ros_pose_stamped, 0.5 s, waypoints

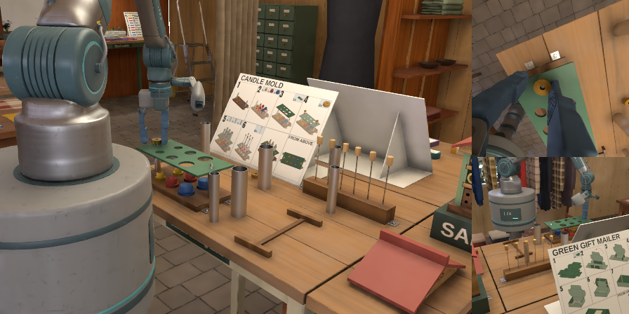R 280 501 116, 0 -1 -100, 97 -23 0, 40. Base. Camera 60 -791 522, 31 89 -33, 95 -32 3
pose: {position: {x: 0.2800, y: 0.5005, z: 0.1159}, orientation: {x: 0.783, y: 0.622, z: -0.004, w: 0.002}}
gripper: {position: 0.0398}
base: {forward: 0.0000, left: 0.0000, turn_left: 0.000}

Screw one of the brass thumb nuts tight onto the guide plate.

pose: {position: {x: 0.2807, y: 0.5148, z: 0.1159}, orientation: {x: 0.450, y: 0.893, z: -0.001, w: -0.002}}
base: {forward: 0.0002, left: 0.0001, turn_left: 0.000}
